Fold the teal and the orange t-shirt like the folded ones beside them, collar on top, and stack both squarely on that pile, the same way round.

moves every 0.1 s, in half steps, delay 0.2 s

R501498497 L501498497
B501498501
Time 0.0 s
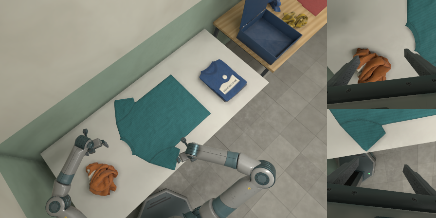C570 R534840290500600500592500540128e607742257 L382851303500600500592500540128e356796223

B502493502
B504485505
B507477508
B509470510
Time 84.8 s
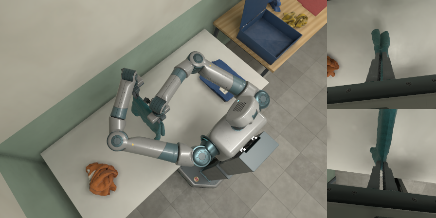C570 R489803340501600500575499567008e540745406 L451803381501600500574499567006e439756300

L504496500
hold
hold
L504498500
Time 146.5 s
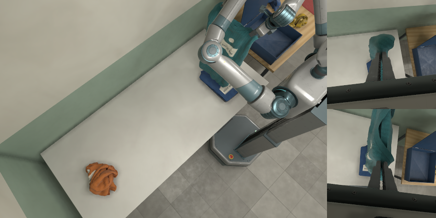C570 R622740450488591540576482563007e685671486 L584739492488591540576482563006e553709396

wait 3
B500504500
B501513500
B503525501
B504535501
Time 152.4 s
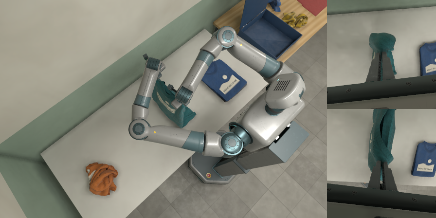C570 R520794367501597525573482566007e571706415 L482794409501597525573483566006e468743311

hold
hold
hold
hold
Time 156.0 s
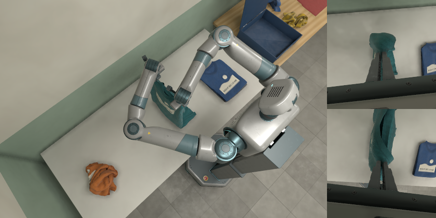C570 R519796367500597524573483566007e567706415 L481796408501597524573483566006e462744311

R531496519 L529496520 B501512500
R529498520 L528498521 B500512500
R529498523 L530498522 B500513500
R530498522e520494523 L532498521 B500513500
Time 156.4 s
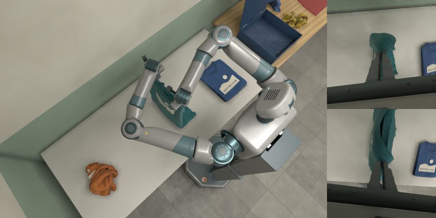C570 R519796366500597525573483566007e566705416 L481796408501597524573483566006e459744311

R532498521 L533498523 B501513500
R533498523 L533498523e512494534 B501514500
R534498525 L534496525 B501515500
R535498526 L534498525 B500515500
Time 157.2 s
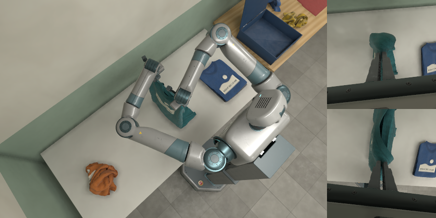C570 R519796366500597525573483566007e564703416 L481796408501597524573483566006e453743313

R536498528 L536498528 B501516500
R538498527 L536498528 B501516500
R539498529 L539496529 B501517500
R541498528 L539496529 B500517500
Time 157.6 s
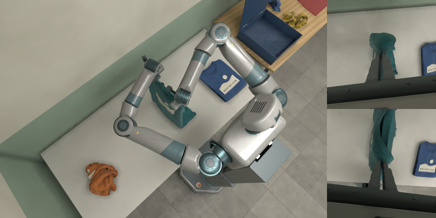C570 R519796366500597524573483566007e563702416 L481796408501597524573483566006e450743314

R539498529 L539498529 B500517500
R541498528 L541498528 B501517500
R541498528 L541498528 B501517499
R540498531 L539498529 B500517499
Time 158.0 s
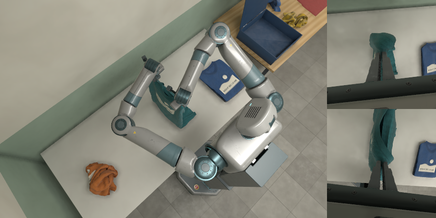C570 R519796366500597525573483566007e562701416 L481796408501597524573483566006e447743315

R540498531e539496529 L540498531e524494539 B500517500
R541498528 L541496528 B501517500
R540498526 L541496528 B501518500
R539498529 L539498529 B501518500
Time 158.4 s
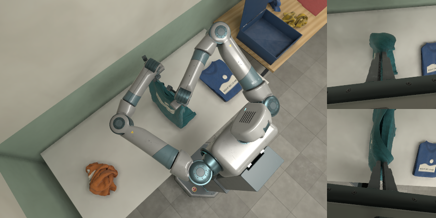C570 R519796367500597524573483566007e562701416 L481796408501597524573483566006e445743316

R539498529 L537498530 B501517500
R539498529 L537498530 B501517500
R542498530 L540498531 B500517500
R541498528 L539498529 B500517500
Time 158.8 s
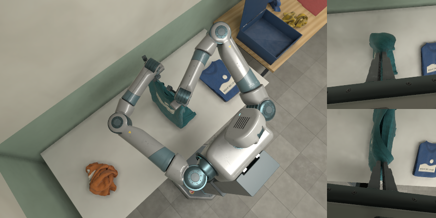C570 R519796367500597524573483566007e563700416 L481796408501597524573483566006e443742317

R540496526 L540496526 B501517500
R538498527 L538496527 B501517500
R536498528 L536498528 B501517500
R536498528 L535498526 B500517500
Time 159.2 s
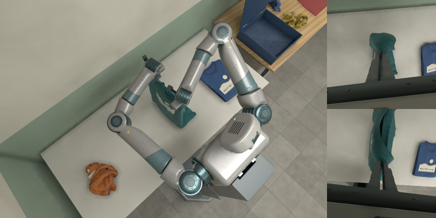C570 R520796367500597524573483566007e564700415 L482796409501597524573483566006e442742318

R537498525 L537498525 B500517500
R536498524 L537498525 B501516500
R536498524 L536496524e530496529 B501515500
R535498526 L534498525 B501515500
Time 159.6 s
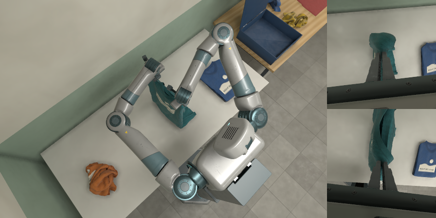C570 R520796367500597524573483566007e566701414 L482796409501597524573483566006e441742318

R535500526 L532498526 B500516500
R533500523 L534498525 B500515500
R532498521 L530498522 B501515500
R532496521 L532496521 B501514500
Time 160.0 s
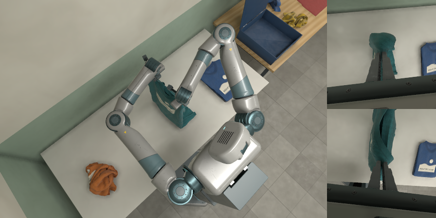C570 R520796367500597524573483566007e567701414 L482796409501597524573483566006e440741319

R530498522 L530498522 B500514499
R529498520e547504511 L530498522 B500514500
R529498520 L529496520e531496524 B501513500
R526496518 L526496518 B501512500
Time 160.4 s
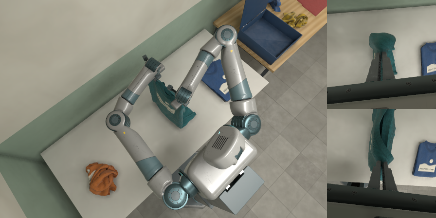C570 R520796367500597524573483566007e570702412 L482796409501597524573483566006e440741319

R526496518 L524496519 B500512500
R526498518 L526498518 B500512500
R525498516 L525498516 B501512500
R525498516 L522498515 B501511500
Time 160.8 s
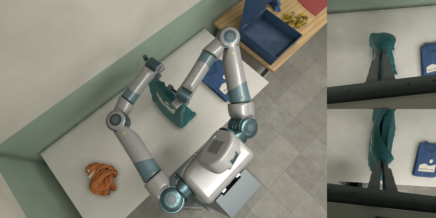C570 R520796368500597524573483566007e573703410 L482796409501597524573483566006e441740319

R522498515 L521498513 B500511500
R521498513 L521498513 B500510500
R520498512 L520496512 B501509500
R519498510 L520496512 B501508500
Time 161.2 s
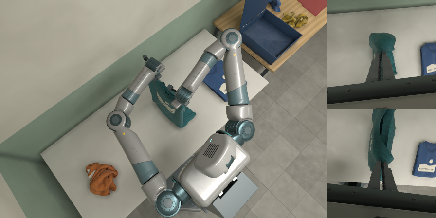C570 R520796368500597524573483566007e576704408 L482796409501597524573483566006e441740319

R518498513 L518498513 B500508500
R517498511 L517498511 B500508500
R516496507500498500500 L516496507 B500508500
R515498506 L513496507 B500507500
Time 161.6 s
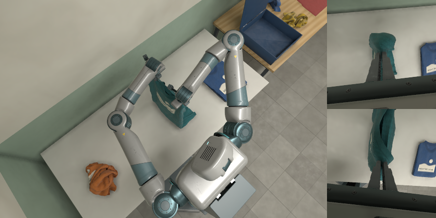C570 R521796368500597524573483566007e578705407 L482796410501597524573483566006e442740318

R513498507 L510498506 B500506500
R513498507 L511498508500498500500 B500505500
R510498506 L511498508 B500505500
R509498504 L512498505 B500504500
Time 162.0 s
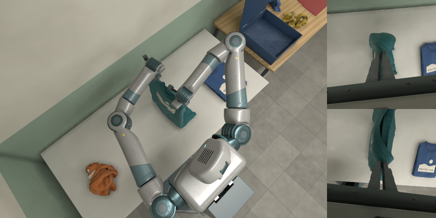C570 R521796368500597524573483567007e580706405 L482796409501597524573483566006e442740318

R508498502 L508496502 B501503500
R507498501 L504496500 B501503500
R505498502 L504498500
L504498498 B500502500
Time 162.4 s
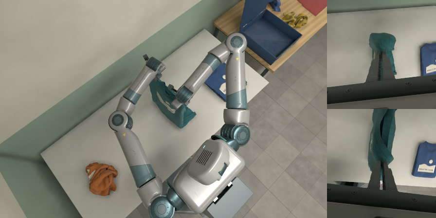C570 R521796368500597524573483567007e582707405 L483796410501597524573483567006e443740318

R504496498
L504496498
hold
hold
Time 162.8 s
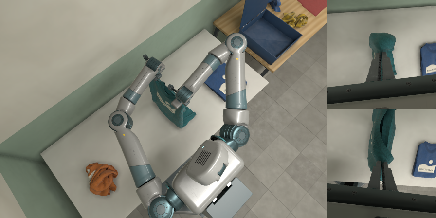C570 R521796368500597524573483567007e582707404 L483796410501597524573483567006e443740318

hold
hold
hold
hold
hold
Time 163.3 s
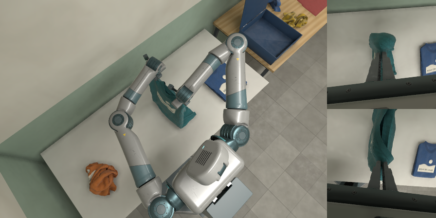C570 R521796368500597524573483567007e582707404 L483796410501597524573483567006e444740318

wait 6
B500503500
B500515500
B501530499
B501544499
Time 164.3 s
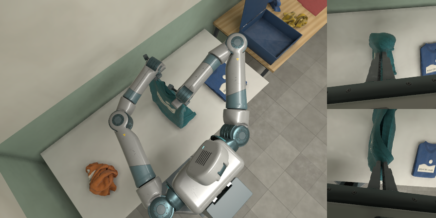C570 R521796368500597524573483567007e582707404 L483796410500597524573483567006e443740318

B501551499
B501551500
B502544500
B501531499
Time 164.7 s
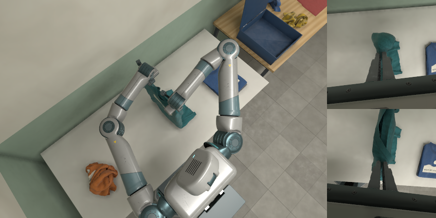C570 R508796357500597524573483567007e568706392 L470796399500597524573483566006e429740306

B500514499
hold
hold
hold
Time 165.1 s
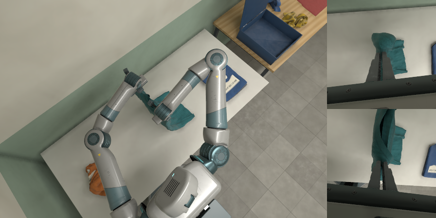C570 R496796346501597525573482566007e559707383 L458796388501597524573482566006e420740298

hold
hold
hold
hold
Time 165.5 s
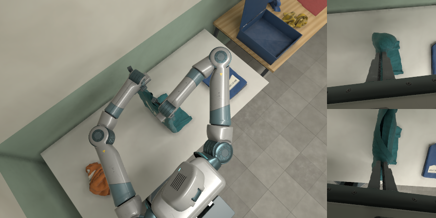C570 R499796349500597524573484566007e560707384 L461796391500597524573484566006e420740298

hold
hold
hold
hold
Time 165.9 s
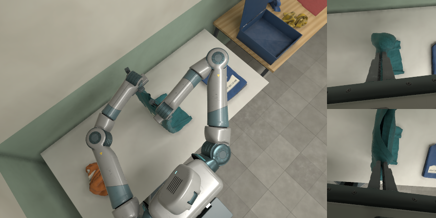C570 R497796348500597524573483566007e559707384 L459796389501597524573483566006e420740298

hold
hold
hold
R504504498 L504504498
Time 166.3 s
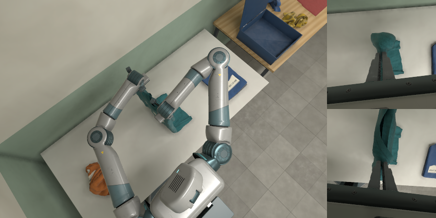C570 R498796348500597524573483566007e559707384 L460796390501597524573483566006e420740298

R504516498e505522502 L504514498e506518503
R503530496e503538501 L503530496e505536502
R500546496e501552502 L500546496e504552503
R498560496e497562504 L497560495e504560503
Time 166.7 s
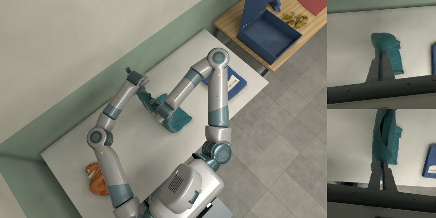C570 R498797348500597524573483566007e559708384 L460797390501597524573483566006e420741298

R498560496e497562504 L497560495e504560503
R500558496e499560503 L500558496e504558503
R500552496e501558502 L501552497e505556502
R502552495e503558501 L503550496e506556503
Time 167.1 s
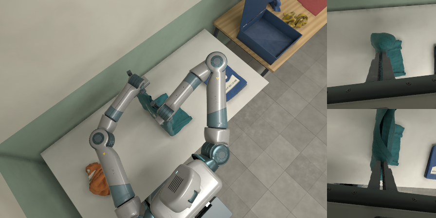C570 R498806348500597524573483566007e559716384 L460806390501597524573483566006e420749298

R500550496e503558501 L500550496e506556503
R500552496e503558501 L500552496e505558502
R498550496e503558501 L498550496e504556503
R500552496e503558501 L500552496e505558502
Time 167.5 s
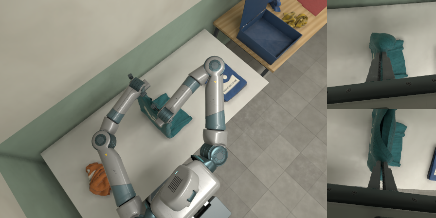C570 R498815348500597524573483566007e559725384 L460815390501597524573483566006e420758298

R500552496e503558501 L500552496e505558502
R501550497e504558500 L500550496e505556502
R501542497e506552499 L500542496e506550503
R501528497e506538499 L500528496e506536503
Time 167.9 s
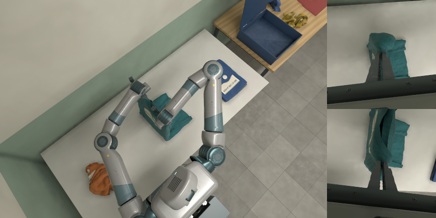C570 R498824348500597524573483566007e559734384 L460824390501597524573483566006e420767298

hold
R500504496
hold
hold
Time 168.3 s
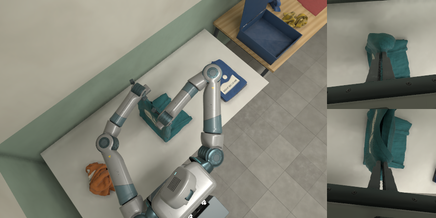C570 R498829348500597524573483566007e559741384 L460830390501597524573483566006e420773298

hold
L499498498
hold
R499500494 L497498495
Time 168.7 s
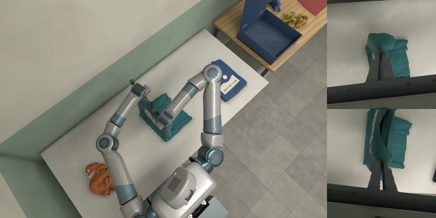C570 R498830348500597524573483566007e559741384 L460830390501597524573483566006e420774298

R495502491 L495500491
R491506487 L491506487
R487508484501500497500 L487510484501500497500
R481514478 L482516480
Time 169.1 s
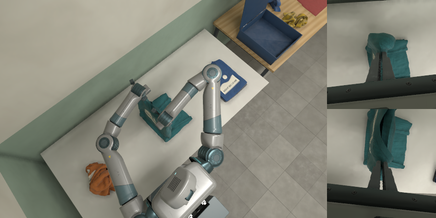C570 R498830348500597524573483566007e559741384 L460830389501597524573483566006e420774298

R477518474500502496500 L475520475500500496500
R469524469 L469524469500502496500
R465528465499502494500 L465528465500502496500
R459534459 L459532459499502494500
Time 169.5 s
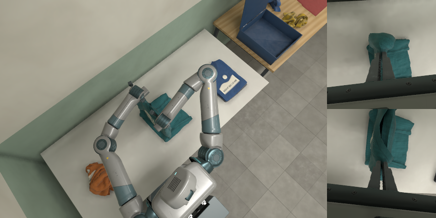C570 R495832346501597525573482566007e552741384 L457832387502597524573482566006e416776296

R456538453499500494500 L456538453499502494500
R451544449499502494500 L451542452499502494500
R448546447498502492500e391526480 L449546448498502492500
R448548447498502492500 L446548448498502492500e443540451
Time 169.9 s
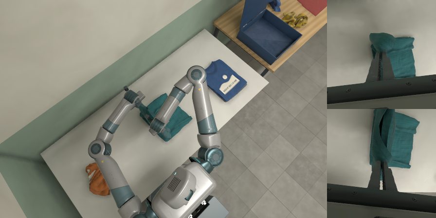C570 R489838340505597524573480566007e538743383 L451838381505597524573480566006e407781290

R446548448498502492500 L446550448498502492500e443536447
R446550448499502494500 L446550448499502494500
R446550448499502494500 L446550448499500494500
R446552448 L447552449499500494500
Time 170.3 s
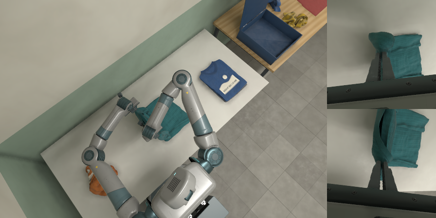C570 R480845331510597523572477565007e520748379 L442846373509597523573478565006e398787282

R448552447499500494500 L447552449499500494500
R447554449 L447554449499502494500
R447554449500500496500 L447554449499502494500
R447556449500502496500 L447554449499502494500
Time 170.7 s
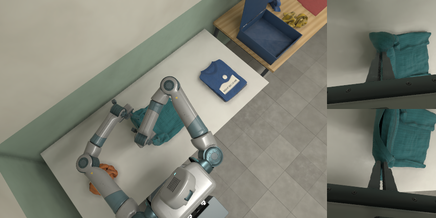C570 R471854323514596523572475564007e504755373 L433854365513597522572475565006e389793273

R450556450498502496500 L448554451
R450556450498502496500 L448556451500502496500e469532444
R450556450498500496500 L448556451500502496500
R448556451500500496500e437550448 L450558450499500494500
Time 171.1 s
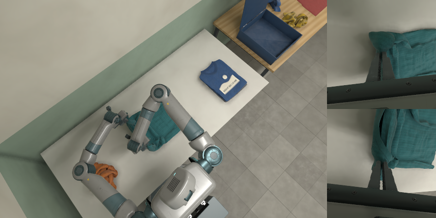C570 R462863315517596522572473564007e491763366 L425863357517596522572473564006e383800263

R448558451499500494500e441554448 L451558452499500494500
R448558451e443554447 L449558453
R451558452498502496500e449556446 L449558453500502496500e487520468
R451558452498502496500 L449556453500502496500e485532449
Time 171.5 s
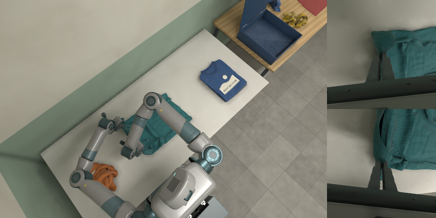C570 R454873308520596522571471564007e481772357 L416873350520596521571471564006e379805254

R451558452500502496500 L451556452e487536448
R452558454 L452556454503500496500e487536448
R454554454502500499500 L453554455
R459550459502500499500 L457550460503500496500
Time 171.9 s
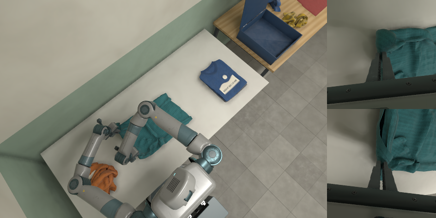C570 R445883300523595521571469563007e473781348 L408883342523595521571469564006e376810245

R465546465 L464546463
R469540469502500499500e480550456 L470538471
R472534474e492558468 L474534473502500499500
R478526478e494554473 L478526480
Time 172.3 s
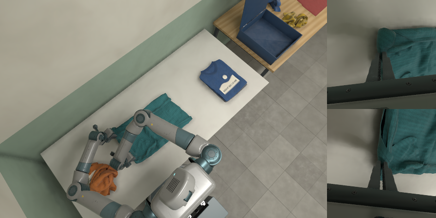C570 R438891293525594522570467563007e467789338 L400891335525594522570467563006e374814237

R484520484e494538476 L481520483
R491514487 L489514488
R495510491500500500500 L495508491
hold
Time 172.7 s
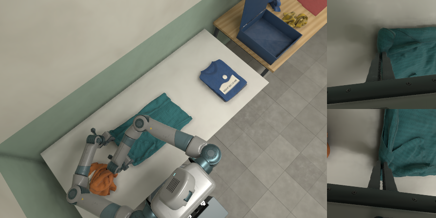C570 R434897289526594522570466563007e465797333 L396897331525594523570466563006e374816233

hold
R502498499
R502498499
hold
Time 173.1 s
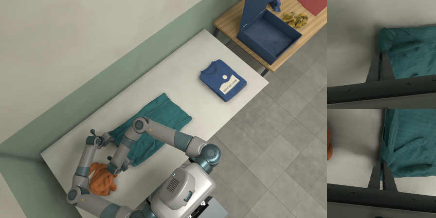C570 R433898288526594523570466563007e465798332 L395898330525594523570466563006e374817232

hold
R502498499500500500511 L502498499500500500512
R501502497e501512497 L500502500
R500506496500500500527e503522496 L499504498500500500516
R497506495e501522493 L497504495
R497502495501500502506e497514490 L496502493500500500506
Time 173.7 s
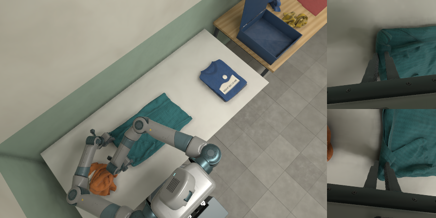C570 R432898288526594523570466563018e465798332 L395898330525594523570466563018e373817232

R494498494e498506492 L493498492
R493496492 L495496491
R496496493500500500500 L496496493
hold
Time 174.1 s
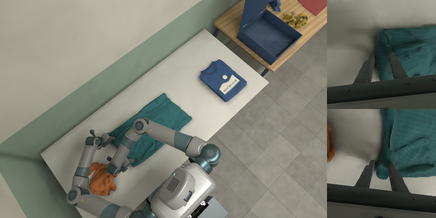C570 R432899287526594523570466563040e465801331 L394899329526594523570466563040e373817231

R502498499
hold
hold
hold
R497496495 L497496495
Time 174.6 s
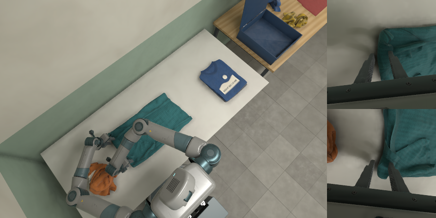C570 R431899286526594523570466563040e464801330 L393899329526594523570466563040e373817230

R491494489500500500503 L489492488500500500503
R479486479 L478484478
R474478473 L470476471
R476466477496500505500 L475466475497500504500
